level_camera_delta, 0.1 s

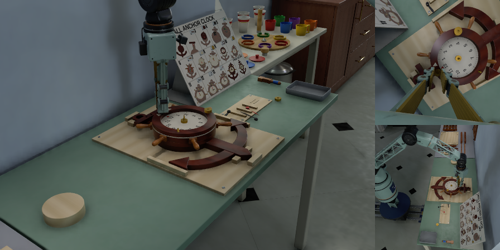R -90 563 1229, 0 100 0, 22 1 -98, 22. Base. Camera 657, -1 46 89, 100 1 0

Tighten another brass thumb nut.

R502501499499540500490 B500500500
